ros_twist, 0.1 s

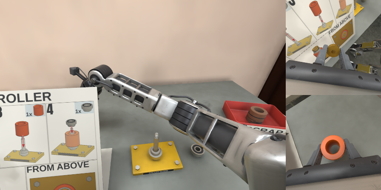R 636 -56 75, 49 47 -74, 69 -72 0, 57. L 350 147 172, 21 -66 -72, -98 -17 -13, 33. Base. Camera 116 -47 414, 72 -45 -53, -53 -85 0

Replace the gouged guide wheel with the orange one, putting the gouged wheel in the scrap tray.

right_twist: {linear: {x: -0.067, y: -0.199, z: 0.083}, angular: {x: -0.01, y: -0.01, z: -0.45}}
right_gripper: {position: 0.047}
left_twist: {linear: {x: 0.000, y: 0.000, z: 0.000}, angular: {x: 0.00, y: 0.00, z: 0.00}}
left_gripper: {position: 0.000}
cmd_vel: {linear: {x: 0.000, y: 0.000}, angular: {z: 0.00}}
